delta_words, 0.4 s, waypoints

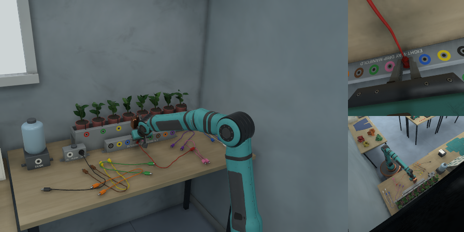R -169 860 1581, -32 77 56, -87 0 -50, 18. Camera 910, 2 40 92, 100 -5 0

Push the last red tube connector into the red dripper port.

R right 2 up 5 near 4 open 11
